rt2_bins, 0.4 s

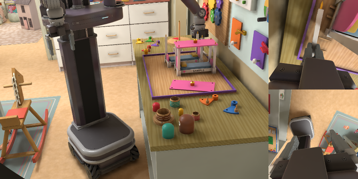R 323 -257 254, 0 0 -100, 0 -100 0, 94. L 351 625 53, 15 -7 -99, -36 -93 1, 12. Base. Camera 1602 -646 667, -77 46 -45, 54 84 -7

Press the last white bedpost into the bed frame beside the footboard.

0 128 128 128 128 128 128 0 123 128 136 125 131 144 254 128 128 128
